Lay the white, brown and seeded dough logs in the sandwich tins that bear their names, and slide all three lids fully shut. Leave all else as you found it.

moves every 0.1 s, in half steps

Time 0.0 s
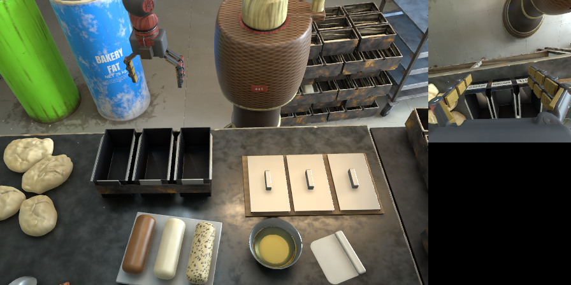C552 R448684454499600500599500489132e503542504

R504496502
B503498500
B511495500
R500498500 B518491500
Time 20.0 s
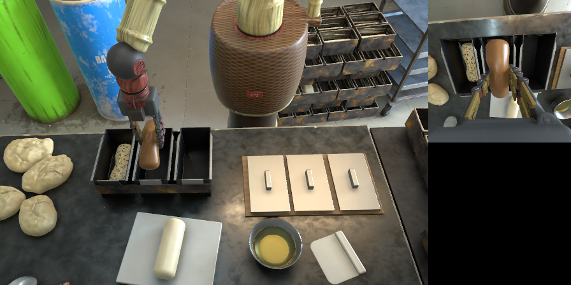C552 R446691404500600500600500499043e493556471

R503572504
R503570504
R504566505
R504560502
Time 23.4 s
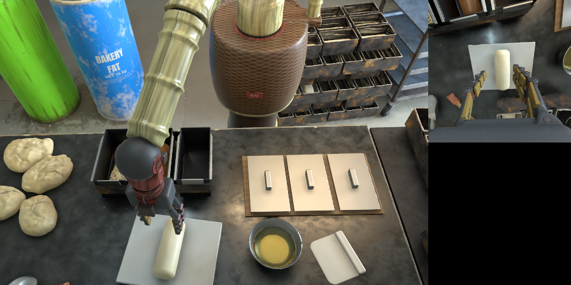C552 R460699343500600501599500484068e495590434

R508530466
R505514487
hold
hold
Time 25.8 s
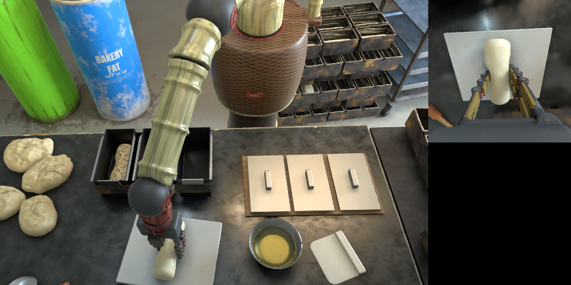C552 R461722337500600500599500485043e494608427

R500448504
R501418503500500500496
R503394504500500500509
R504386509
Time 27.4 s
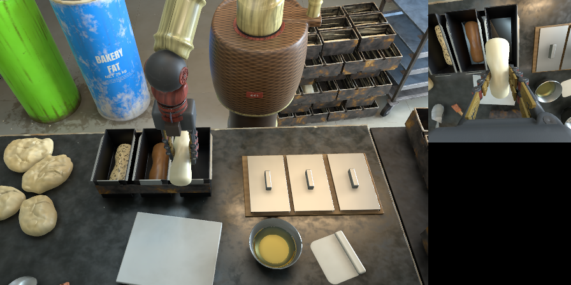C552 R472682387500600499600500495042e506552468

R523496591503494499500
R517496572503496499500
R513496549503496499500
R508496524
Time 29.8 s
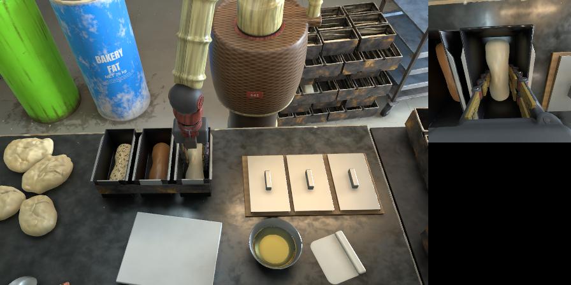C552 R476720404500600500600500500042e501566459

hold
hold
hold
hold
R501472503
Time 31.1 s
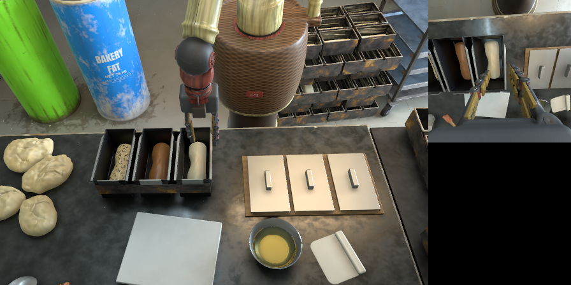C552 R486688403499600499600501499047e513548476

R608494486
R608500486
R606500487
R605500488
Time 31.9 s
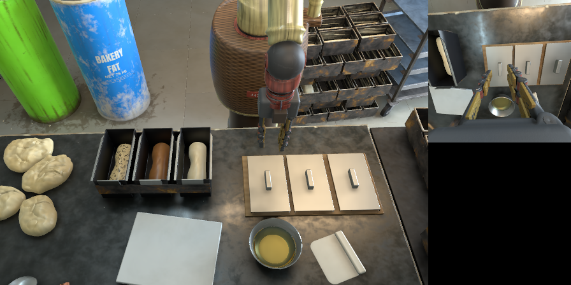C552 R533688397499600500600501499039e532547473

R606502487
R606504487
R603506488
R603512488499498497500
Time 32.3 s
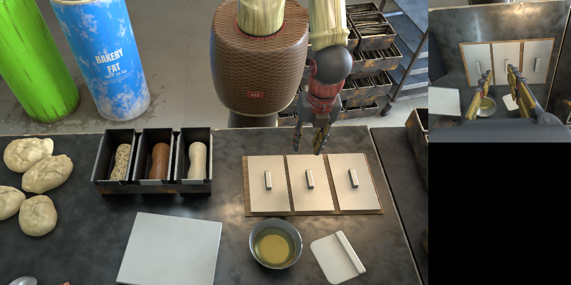C552 R556689394499600500600501499039e542550470

R603520488
R599530486
R594540487
R586552490
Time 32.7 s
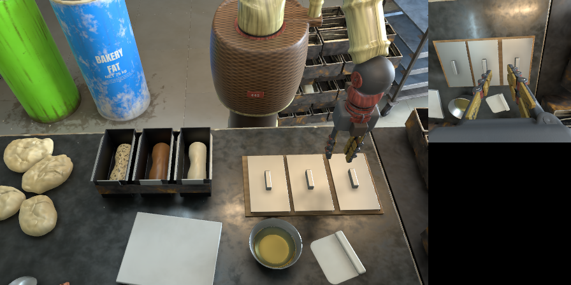C552 R578696391499600500600501500039e553556464

R574558491
R552552495
R530540498
R513520500
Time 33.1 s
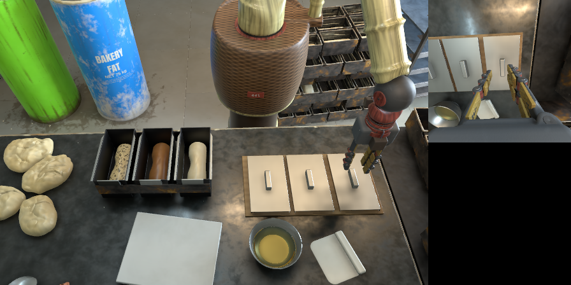C552 R591707389499600500600501500039e561564458

hold
hold
hold
hold
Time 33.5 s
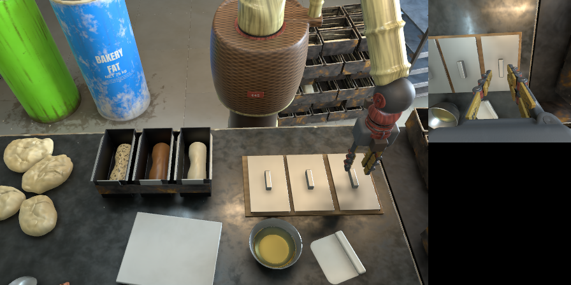C552 R592708389500600500600500500039e562565458

hold
R497498501
R496498500
hold
R496496503
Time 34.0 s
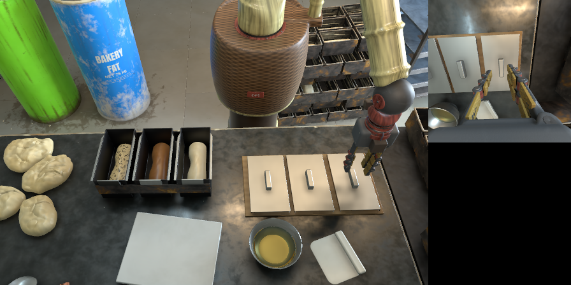C552 R591709389500600500600500500039e562565457

hold
hold
R504514502
R507532499
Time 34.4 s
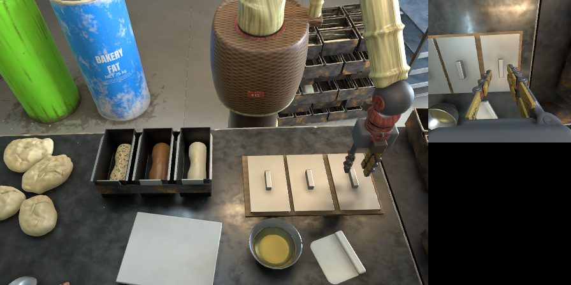C552 R592711389500600500600500500039e562566457

R505542498
R503542499500500500487
R501536503
R498528504
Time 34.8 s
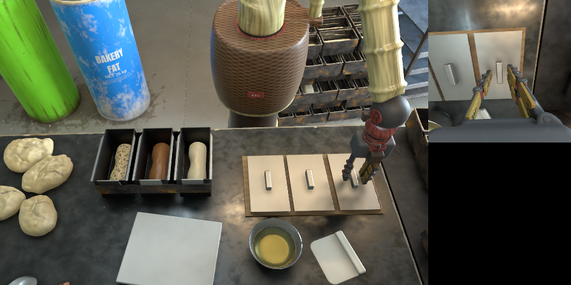C552 R593720388500600500600500500036e564572453

R498512504
hold
hold
R498496504500500500473
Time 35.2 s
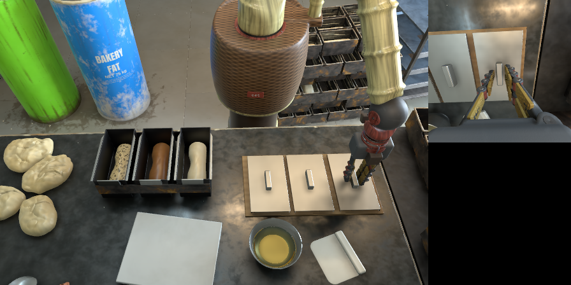C552 R593722388500600500600500500025e565573452

hold
hold
hold
hold
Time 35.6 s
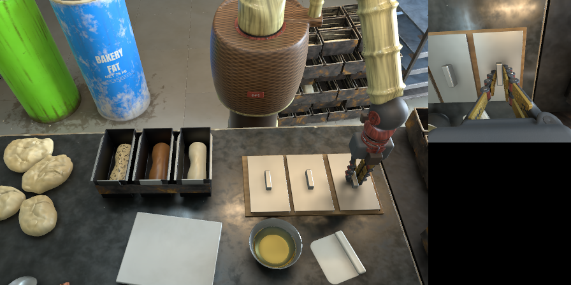C552 R593722389500600500600500500016e565573452

hold
hold
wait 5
R499470502
R499440502
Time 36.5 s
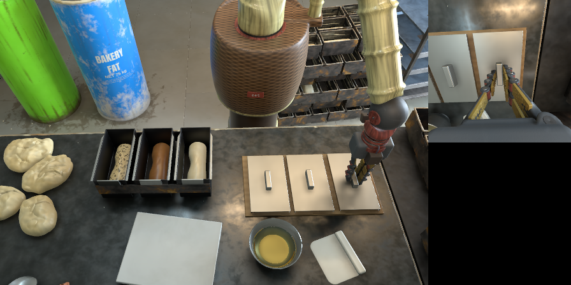C552 R593721389500600500600500500015e564572453

R499410502
R495396504
R485390508
R470398519
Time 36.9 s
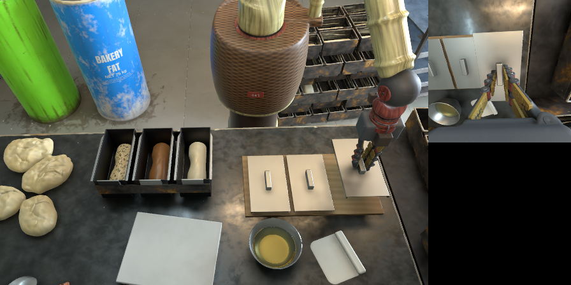C552 R592700389500600499600500500015e560560461

R446418531
R424442544
R411470556
R406486557
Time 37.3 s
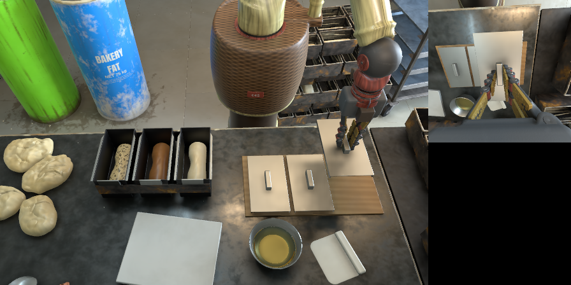C552 R577687398501600499600499500015e550549473

R406494557
R406496556
R404496556
R403496558
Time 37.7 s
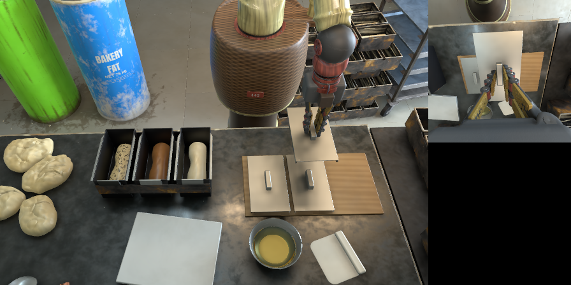C552 R557687409501600500600499500015e541544482

R405496559
R406496557
R404496556
R404498556
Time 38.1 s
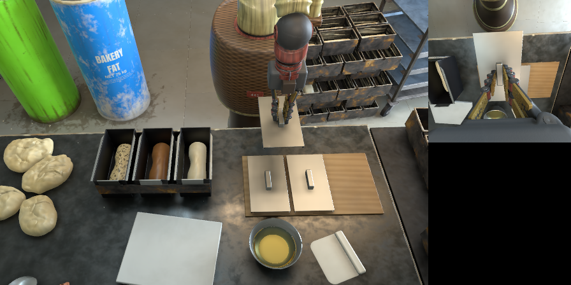C552 R536687421501600499600499500015e533540491

R404498556
R404496556
R404496556
R405496559
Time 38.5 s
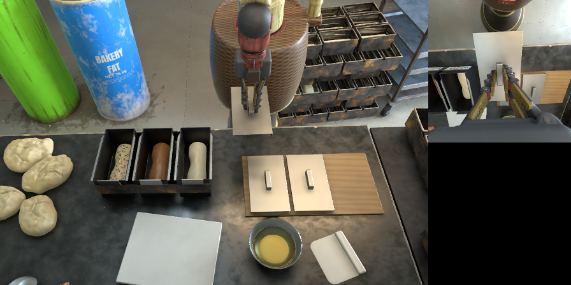C552 R516687433501600499600499500015e527538499

R405496559
R404498556
R404500556
R406506556502502501500
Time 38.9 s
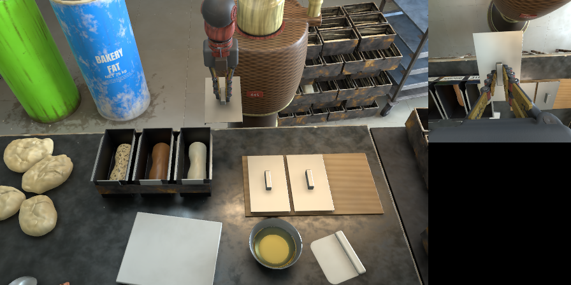C552 R498687443501600499600499500015e521537505

R410518553
R419530548501500503500
R441534537
R460528525
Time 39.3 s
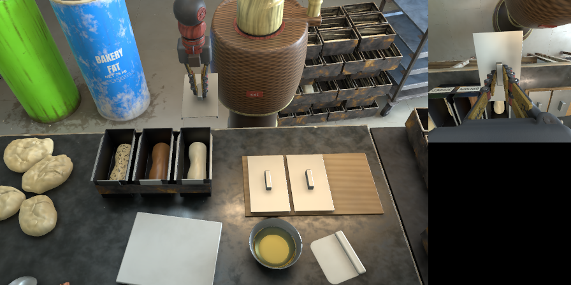C552 R478693454501600499600499500015e514539503

R482516513
hold
hold
hold
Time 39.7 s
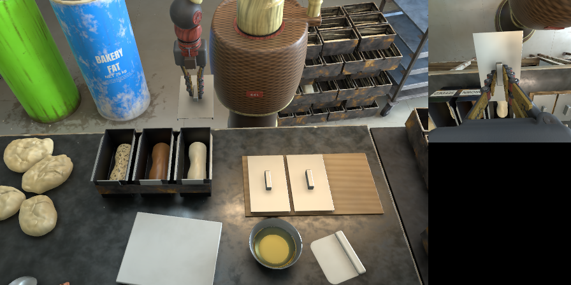C552 R476696456500600500600500500015e512540502

hold
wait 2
R500498500
hold
hold
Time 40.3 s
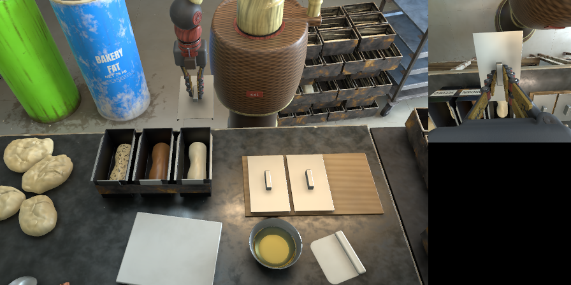C552 R476696455500600500600500500015e512541502

hold
R503506495
R501514485
R502518479
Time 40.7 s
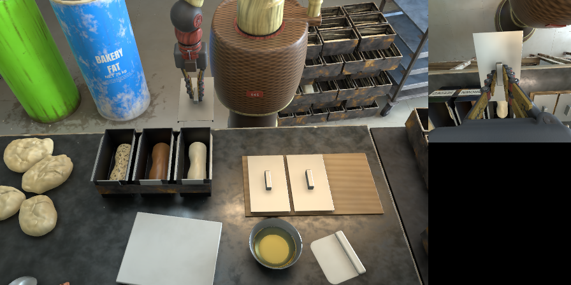C552 R476698454500600500600500500015e510542499

R500516478
R501510476499500502500
R501502476
R500496473
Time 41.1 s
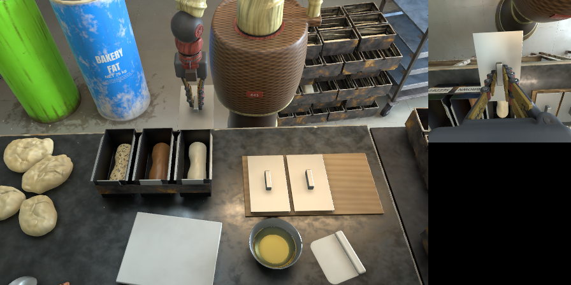C552 R476701448499600500600501499015e509544494

R501496471
R502498470
R499496466
R499496454
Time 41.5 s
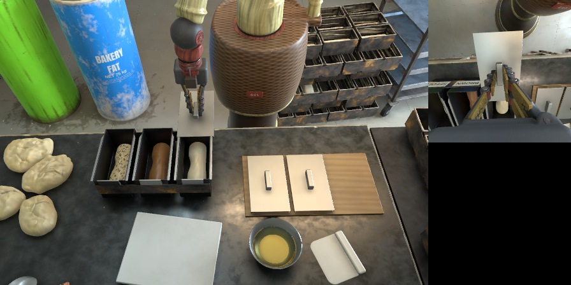C552 R476701441499600500600501500015e508545490

R500496439
R502496431
R499496428
R499496428
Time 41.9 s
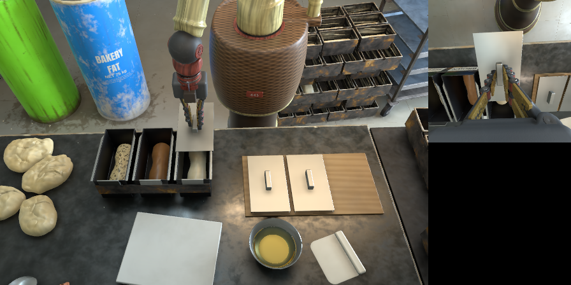C552 R476701428499600501600501500015e507549482

R499496428
R500496430
R500496435
R500496446
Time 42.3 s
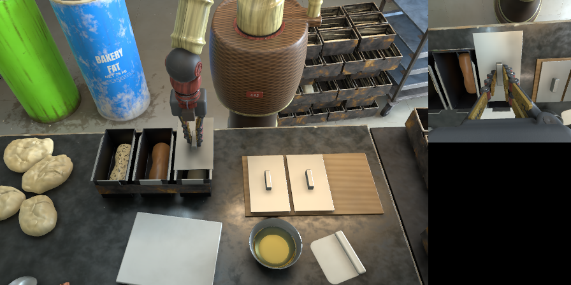C552 R476701410499600501600501500015e506553473

R499496462
R501496476
R502496483
R501496489
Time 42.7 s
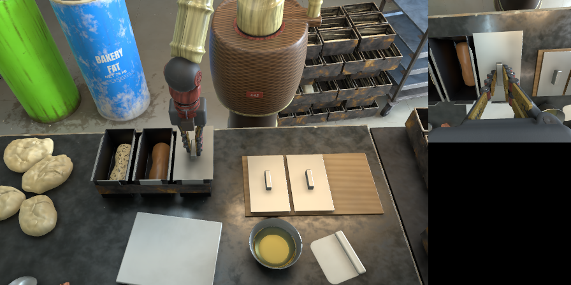C552 R476701404499600500600501500015e505555469

R501496498
hold
hold
R501496498498500499510
R501496498498500499507
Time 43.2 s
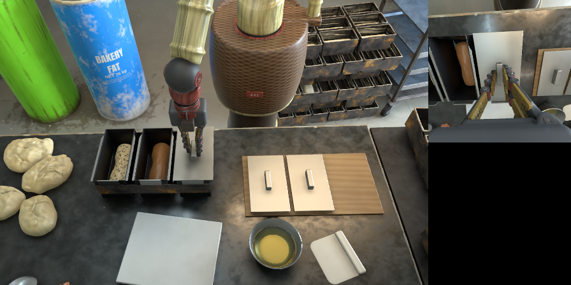C552 R476701403500600500600500499015e505556469

hold
hold
hold
hold
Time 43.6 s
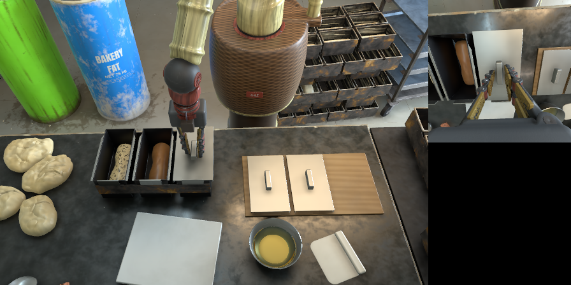C552 R476701402500600500600500499025e505555469

R500484504500500500509
R501460503
R519446498500500500517
R551446492
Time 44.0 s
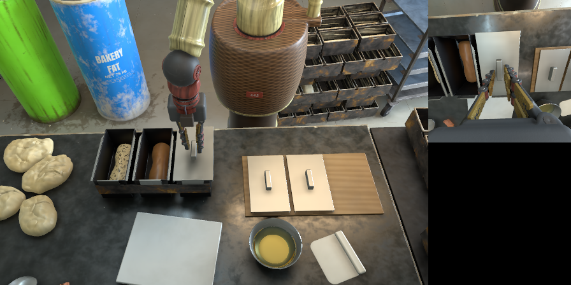C552 R477694402500600500600500499022e507552472

R580464489
R596484484
R603498483
R603500483500498500500
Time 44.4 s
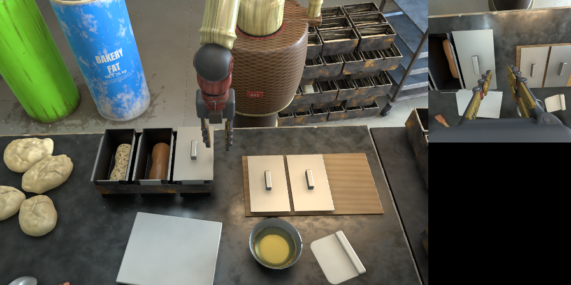C552 R496690399499600500600501499039e517549473

R600500484
R602502485
R600504484
R601506482
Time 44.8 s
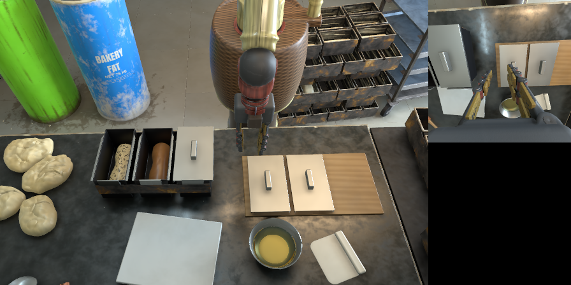C552 R519691396499600500600501500039e526549471

R601510482
R599514483
R595522486
R593532485
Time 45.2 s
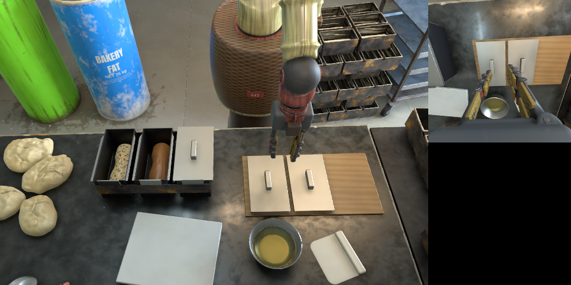C552 R538694392499600500600501500039e536552467

R588542486
R578550488
R561550491
R539542493
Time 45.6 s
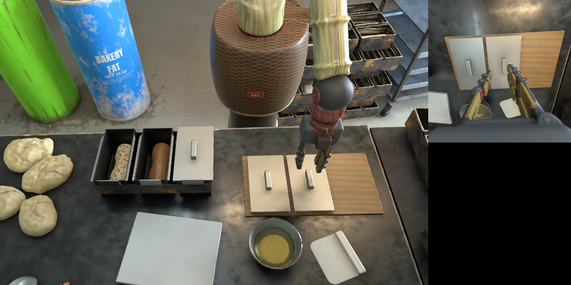C552 R558705389499600500600501500039e545560459

R521526498
hold
R499498502
hold
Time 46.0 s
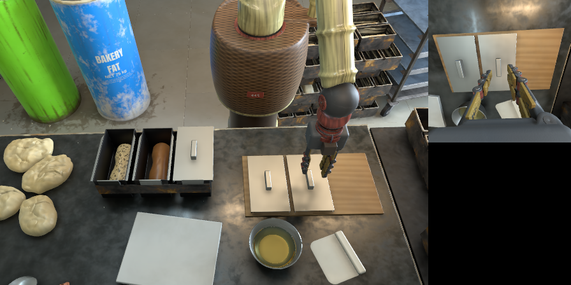C552 R561709388500600500600500500039e547562457

hold
hold
hold
R496496503
hold
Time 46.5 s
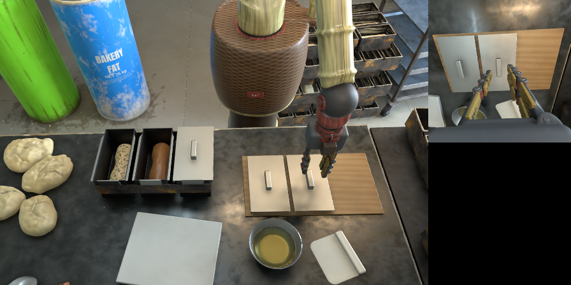C552 R561709388500600500600500500039e547562457

hold
hold
R496514503
R496530503
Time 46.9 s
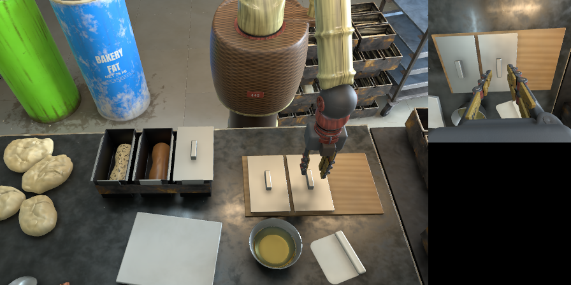C552 R561711388500600500600500500039e547563457

R496542503
R497540501498500499486
R496536503
R496526503
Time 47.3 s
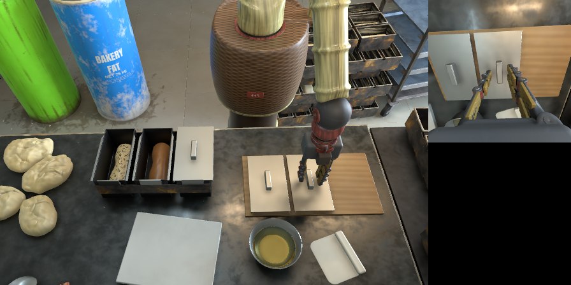C552 R561720388500600500600500500039e547568452

R498514504
Re502506479
hold
R499496502500500500474
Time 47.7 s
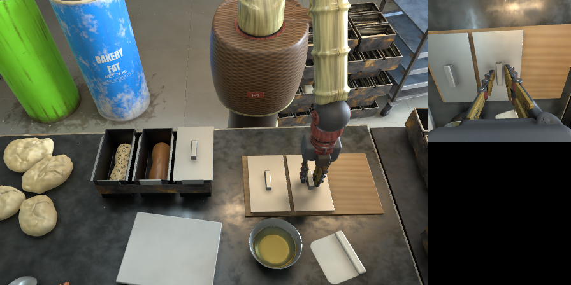C552 R561722388500600499600500500024e548569451

R498496504
hold
hold
hold
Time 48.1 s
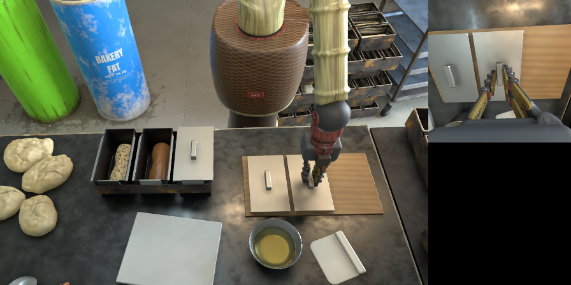C552 R561722388500600500600500500015e548569451

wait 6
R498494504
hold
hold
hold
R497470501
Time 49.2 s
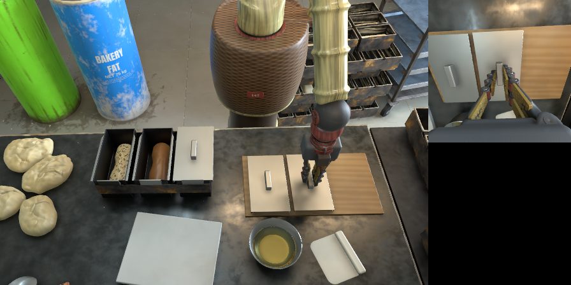C552 R561722388500600500600500500015e548569451

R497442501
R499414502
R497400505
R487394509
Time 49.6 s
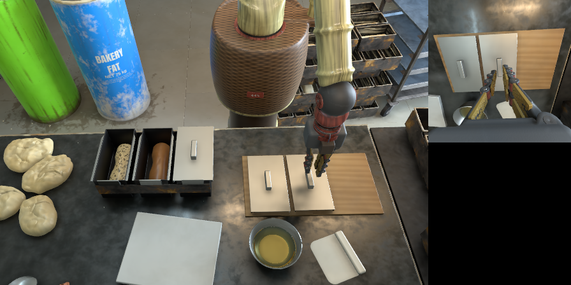C552 R560706389500600499600500500014e546559459

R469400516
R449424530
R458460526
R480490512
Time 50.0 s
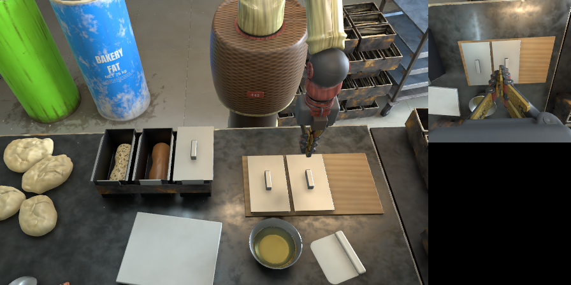C552 R553690393500600499600500500000e540550470

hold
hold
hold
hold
